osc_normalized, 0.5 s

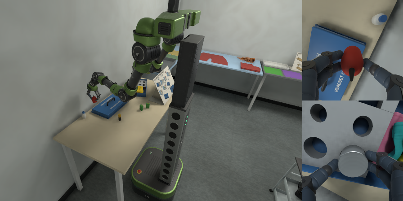R 586 -530 58, 0 0 -100, -71 71 0, 45, tips 0 -32 145, 12 30 146, -12 30 147. L 638 101 172, -1 0 -100, 97 24 -1, 32, tips 0 25 145, 12 -24 147, -12 -23 146. Base. Camera -309 1025 1014, 33 -76 -56, -90 -43 6

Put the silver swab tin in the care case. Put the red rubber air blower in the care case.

[0.001, 0.000, -0.006, 0.000, 0.000, 0.000, 0.53, 0.000, 0.000, 0.000, 0.000, 0.000, 0.000, 0.000, 0.000, 0.000, 0.000, 0.000, 0.000, 0.000, 0.000, 0.000, 0.73, 0.000, 0.000, 0.000, 0.000, 0.007, -0.007, 0.000, 0.000, 0.000, 0.000, 0.000, 0.000]
